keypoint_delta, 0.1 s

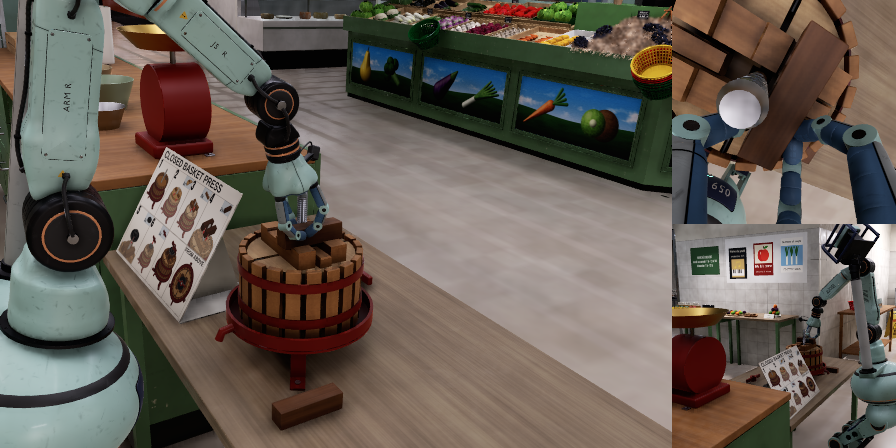R -44 439 1079, 21 97 14, 53 1 -85, 25, tips 0 -30 147, 8 14 141, -7 14 141. Base. Camera 701, 2 37 93, 100 -4 0

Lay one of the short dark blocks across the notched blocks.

R500500500508500487493500512t500507498i497496498m503497499 B500500500
